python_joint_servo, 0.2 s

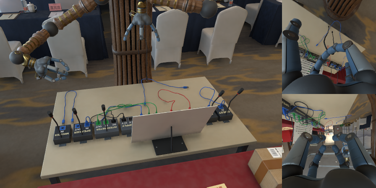R joints 92 61 -84 78 125 -97 -133, 530 -527 254, 10 90 -42, -59 40 70, 37, tips 0 -28 179, 29 0 179, 0 29 179, -29 0 179. L joints 24 88 -80 138 96 -99 100, 382 -4 383, 0 0 -100, -97 24 0, 0, tips 0 6 162, 116 0 177, 0 -8 162, -115 0 177. Torso joints 383. Base. Camera 1774 -275 965, -79 15 -60, 19 98 0
right.servo_j([1.606, 1.070, -1.465, 1.369, 2.186, -1.701, -2.325])
right.gripper.move(0.037)
right.move_thumb(0.000, -0.028, 0.179)
right.move_index(0.029, 0.000, 0.179)
right.move_middle(0.000, 0.029, 0.179)
right.move_ring(-0.029, 0.000, 0.179)
left.servo_j([0.428, 1.529, -1.389, 2.408, 1.674, -1.720, 1.747])
left.gripper.move(0.000)
left.move_thumb(0.000, 0.006, 0.162)
left.move_index(0.116, 0.000, 0.177)
left.move_middle(0.000, -0.008, 0.162)
left.move_ring(-0.115, 0.000, 0.177)
torso.move(0.383)
base.move(0.000, 0.000, 0.000)

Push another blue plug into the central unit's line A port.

right.gripper.move(0.038)
right.move_thumb(0.000, -0.029, 0.178)
right.move_index(0.029, 0.000, 0.178)
right.move_ring(-0.028, 0.000, 0.179)
left.move_thumb(0.000, -0.006, 0.152)
left.move_middle(0.000, 0.011, 0.146)
